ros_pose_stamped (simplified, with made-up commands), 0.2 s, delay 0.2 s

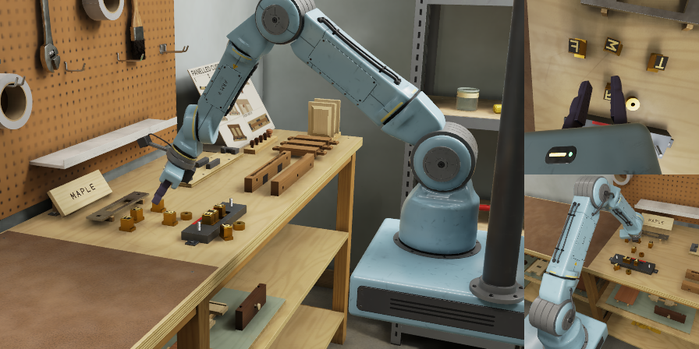R 687 -23 71, 50 15 -85, 36 -93 4, 29. Base. Camera -49 1279 551, 33 -90 -28, -94 -35 1
pose: {position: {x: 0.6868, y: -0.0232, z: 0.0713}, orientation: {x: -0.946, y: -0.181, z: -0.268, w: 0.029}}
gripper: {position: 0.0294}
base: {forward: 0.0000, left: 0.0000, turn_left: 0.000}

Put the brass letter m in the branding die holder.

pose: {position: {x: 0.7083, y: -0.0245, z: 0.0696}, orientation: {x: -0.948, y: -0.064, z: -0.311, w: -0.003}}
base: {forward: 0.0000, left: 0.0002, turn_left: 0.000}
